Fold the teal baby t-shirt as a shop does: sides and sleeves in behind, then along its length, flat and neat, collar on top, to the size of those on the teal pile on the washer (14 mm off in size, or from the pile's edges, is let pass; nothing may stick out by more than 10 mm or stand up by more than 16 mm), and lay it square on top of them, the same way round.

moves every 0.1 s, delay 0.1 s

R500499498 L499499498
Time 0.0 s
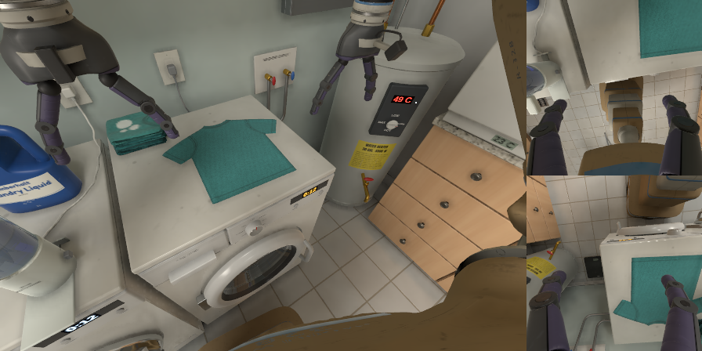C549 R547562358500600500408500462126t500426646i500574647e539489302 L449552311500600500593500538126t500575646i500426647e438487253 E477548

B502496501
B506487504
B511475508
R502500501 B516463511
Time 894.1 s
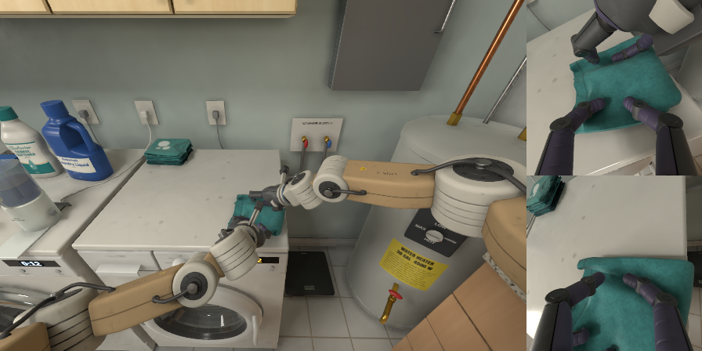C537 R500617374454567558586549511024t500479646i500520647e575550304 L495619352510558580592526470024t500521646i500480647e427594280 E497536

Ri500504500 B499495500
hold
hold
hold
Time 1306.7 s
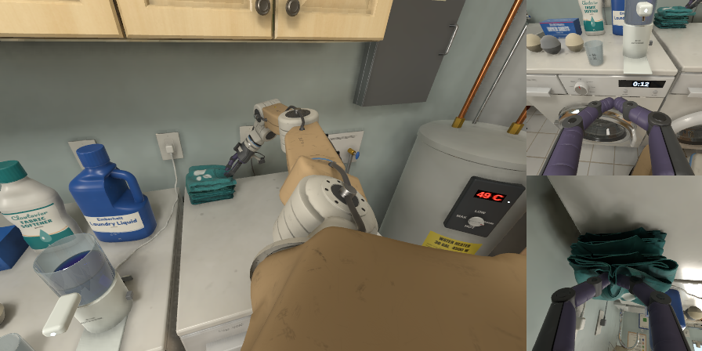C533 R467607426435576505507512401002t500488644i500507643e524545367 L422612241469541586594500535000t500507645i500493646e460613135 E425532

R501498499502500500500t500512495
R501498499503500500500
R501498499503500500500i500486493
R501498499503500501500
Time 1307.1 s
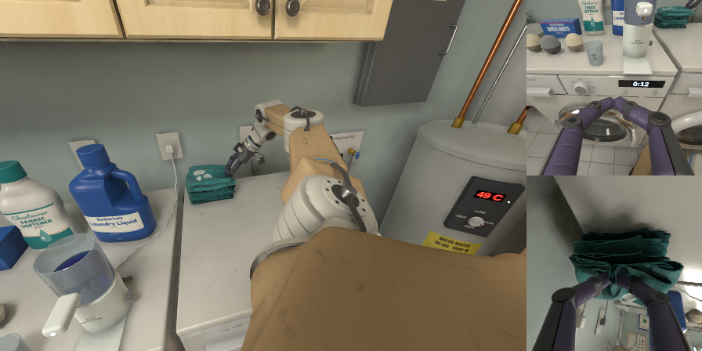C533 R467607426435576507507516402002t500488644i500507643e528545367 L422612241469541586594500535000t500507645i500493646e460613135 E425532

R500497499503500501500t500512495
hold
R501498499501500500500
Ri500485493
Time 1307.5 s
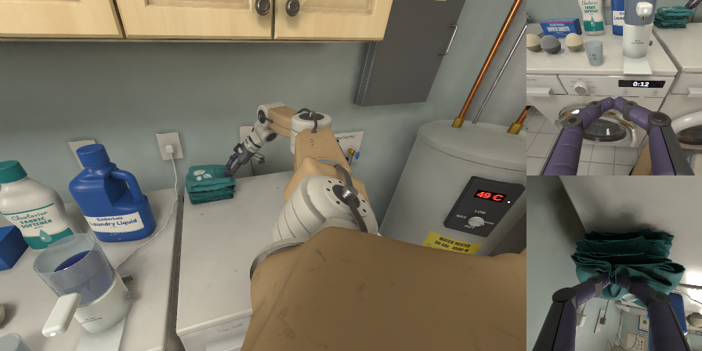C533 R467607427435575510507519402002t500489645i500507643e530546367 L422612241469541586594500535000t500507645i500493646e460613135 E425532

hold
hold
R500496498
R500494498
R500493498t500513494
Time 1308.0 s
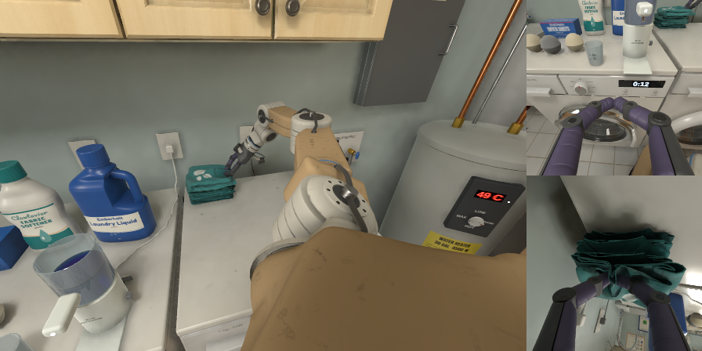C533 R467606427435575510507519402002t500489645i500507643e530546367 L422612241469541586594500535000t500507645i500493646e460613135 E425532

R500494498
R500494498 Li500503498
R500494499
R500495499
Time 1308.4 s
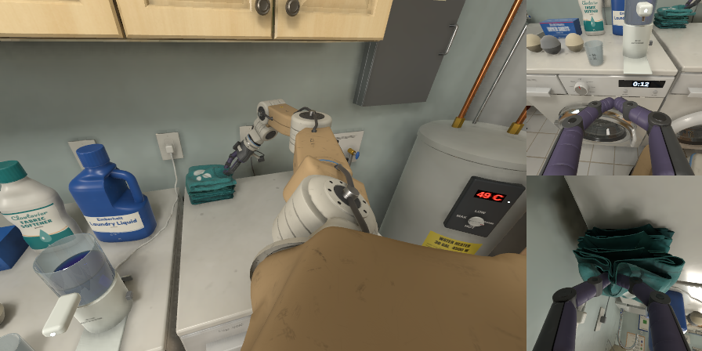C533 R467605427435575510507519402002t500489645i500507643e529546367 L422612241469541586594500535000t500507645i500493646e460613135 E425532

R500495498 Li500503499
R500495498
R500496499
R500496500
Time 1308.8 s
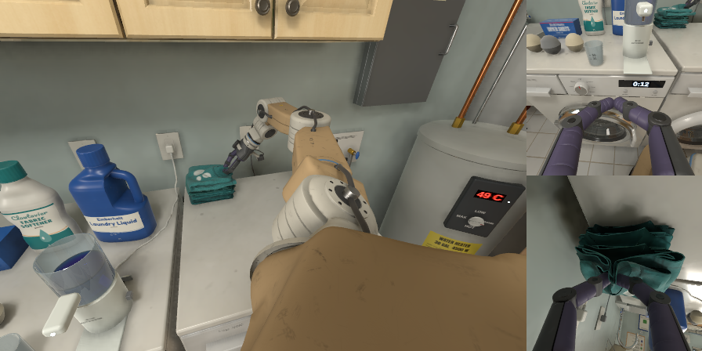C533 R466603427435575510507519402002t500489645i500507643e529545367 L422612241469541586594500535000t500507645i500493646e460613135 E425532

R500496500
R499496501
R499496501 Li500504499
R499496502
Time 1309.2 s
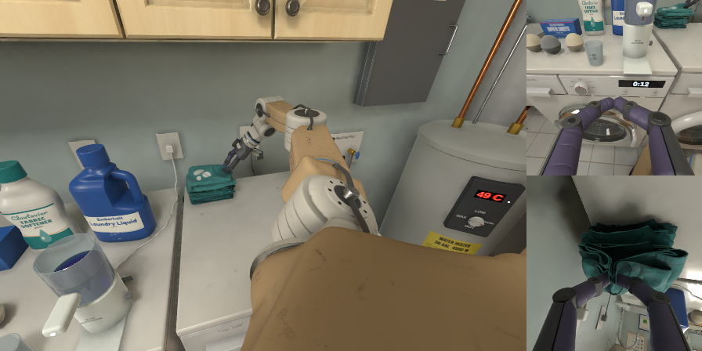C533 R466603428435575510507519402002t500489645i500507643e526544367 L422612241469541586594500535000t500507645i500493646e460613135 E425532

R499497502
R499497503
R500497502
R500497501
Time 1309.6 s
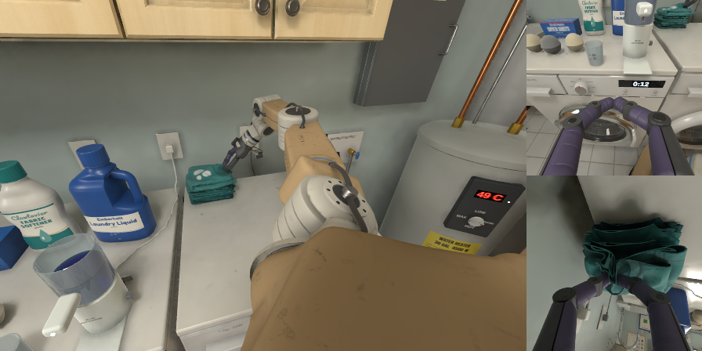C533 R465602430435575510507519402002t500489645i500508643e522543367 L422612241469541586594500535000t500507645i500493647e460613135 E425532

hold
hold
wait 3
R500499498
R500500498
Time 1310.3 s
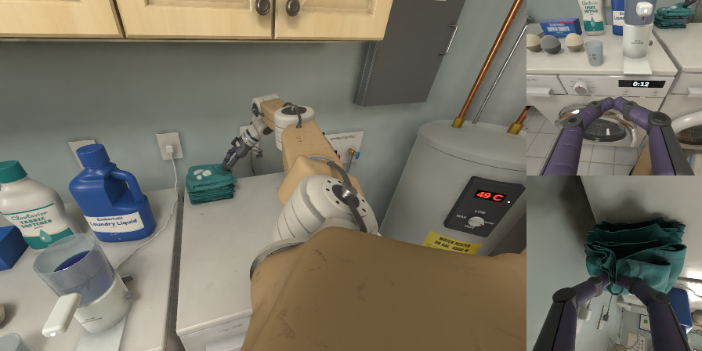C533 R465602430435575510507519402002t500489645i500508644e520543367 L422612241469541586594500535000t500507645i500493647e460613135 E425532

R499500498
R499500498
R499499497
R499499497
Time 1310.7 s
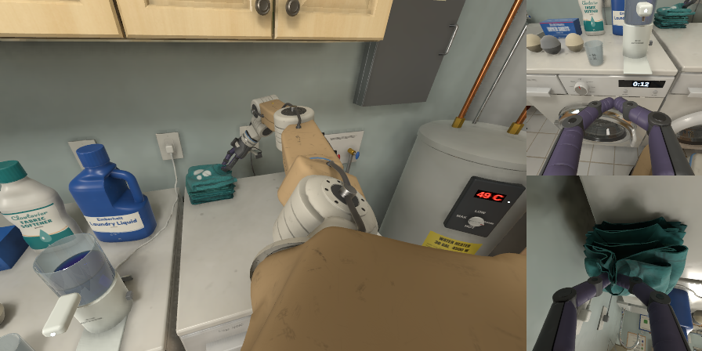C533 R464603430435575510507519402002t500489645i500508644e520543367 L422612241469541586594500535000t500507645i500493647e460613135 E425532

R499499498
R499499498
R499499498
R499500498
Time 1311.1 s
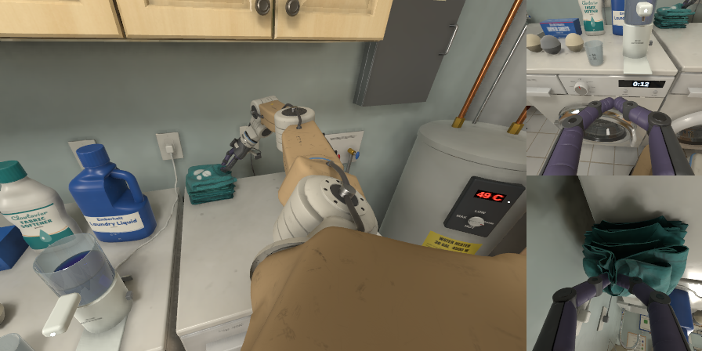C533 R463603430435575510507519402002t500489645i500508644e521543367 L422612241469541586594500535000t500507645i500493647e460613135 E425532

hold
R500499497
R500499497
R499499497
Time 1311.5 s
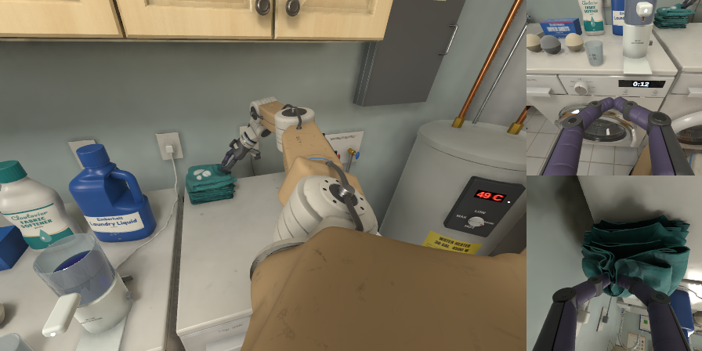C533 R463604430435575510507519402002t500489645i500508644e521544367 L422612241469541586594500535000t500507645i500493647e460613135 E425532

R499499498
R499500498
hold
R500500497
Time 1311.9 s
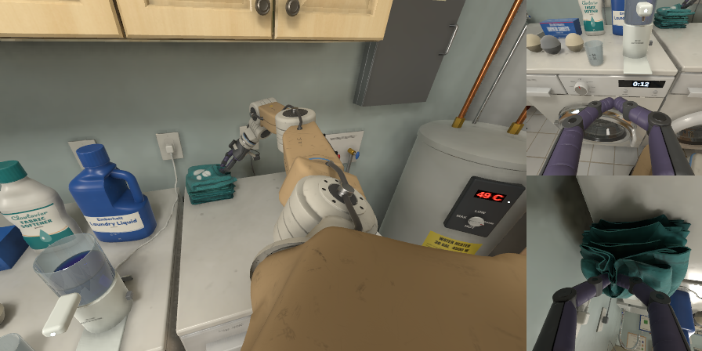C533 R462605429435575510507519402002t500489645i500508644e521544367 L422612241469541586594500535000t500507645i500493647e460613135 E425532

hold
hold
hold
R502497498502500500500
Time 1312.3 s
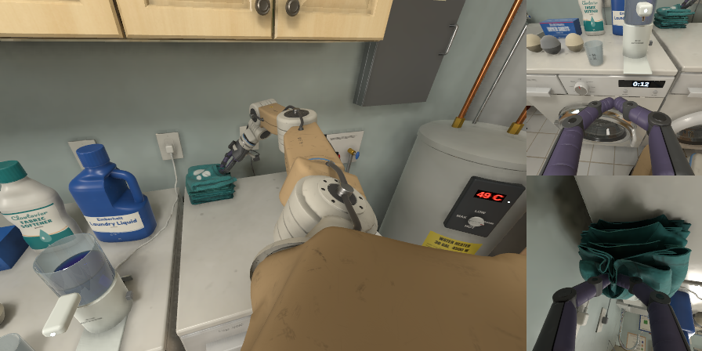C533 R462605429435575510507519402002t500489645i500508644e522544367 L422612241469541586594500535000t500507645i500493647e460613135 E425532

R504496498504500500500
R505497498505500501500
R505497498505500501500
R504497498505500501500
